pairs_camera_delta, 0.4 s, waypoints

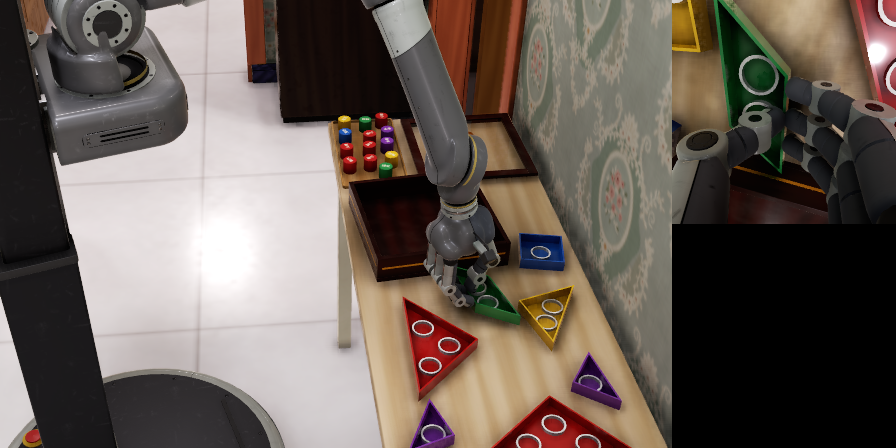R 229 107 1672, 14 75 64, -92 33 -19, 0, tips 0 -11 175, 30 9 178, 0 9 178, -30 9 178. Base. Camera 1814, 0 -80 -60

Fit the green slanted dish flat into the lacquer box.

position x=-4 y=-53 z=-30 rotation rx=-0.4 ry=-5.5 rz=-4.4 thumb thumb_x=+0 thumb_y=+27 thumb_z=-15 index index_x=+0 index_y=-16 index_z=-7 middle middle_x=+0 middle_y=-16 middle_z=-7 ring ring_x=+0 ring_y=-16 ring_z=-7
